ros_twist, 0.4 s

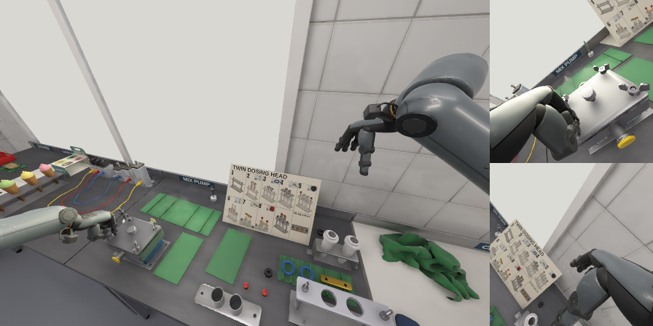R 532 -275 482, 0 0 -100, 100 0 0, 96, tips 17 -13 122, 29 106 123, 6 107 125, -18 107 121. L 497 537 138, -1 1 -100, -97 26 1, 0, tips 28 -41 81, 24 -54 126, 6 -44 75, -13 -40 67. Base. Camera 141 5 715, 83 3 -55, 4 -100 0

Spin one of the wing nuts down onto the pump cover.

right_twist: {linear: {x: 0.000, y: 0.000, z: 0.000}, angular: {x: 0.00, y: 0.00, z: 0.00}}
right_gripper: {position: 0.096}
right_thumb: {thumb_x: 0.000, thumb_y: 0.000, thumb_z: 0.000}
right_index: {index_x: 0.000, index_y: 0.000, index_z: 0.000}
right_middle: {middle_x: 0.000, middle_y: 0.000, middle_z: 0.000}
right_ring: {ring_x: 0.000, ring_y: 0.000, ring_z: 0.000}
left_twist: {linear: {x: -0.048, y: 0.065, z: 0.000}, angular: {x: 0.00, y: 0.00, z: 0.00}}
left_gripper: {position: 0.000}
left_thumb: {thumb_x: -0.008, thumb_y: -0.005, thumb_z: 0.000}
left_index: {index_x: -0.002, index_y: 0.011, index_z: -0.002}
left_middle: {middle_x: 0.000, middle_y: 0.000, middle_z: 0.000}
left_ring: {ring_x: 0.000, ring_y: 0.000, ring_z: 0.000}
cmd_vel: {linear: {x: 0.000, y: 0.000}, angular: {z: -0.005}}
